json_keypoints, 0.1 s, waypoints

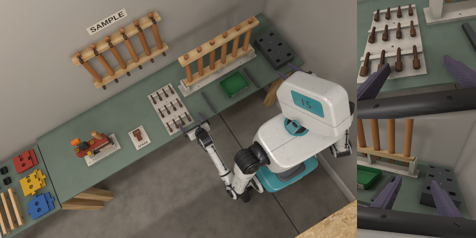R 421 -297 134, 95 17 -26, 17 -98 0, 70. L 468 325 26, 76 1 -64, 1 -100 0, 128. Base. Camera -54 480 1631, 33 -6 -94, -48 -87 -12
{"right": {"points": [306.9, -317.2, 165.5, 413.3, -253.0, 134.2, 428.7, -341.2, 134.0]}, "left": {"points": [376.5, 324.7, 103.1, 468.7, 251.5, 25.6, 467.7, 399.5, 25.9]}, "base": [0.0, 0.0, 0.000]}

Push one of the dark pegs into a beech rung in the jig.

{"right": {"points": [306.6, -317.3, 165.4, 412.9, -253.2, 134.1, 428.4, -341.4, 134.0]}, "left": {"points": [378.1, 324.6, 101.5, 470.2, 271.3, 24.0, 469.5, 379.3, 24.2]}, "base": [-0.1, 0.0, 0.000]}
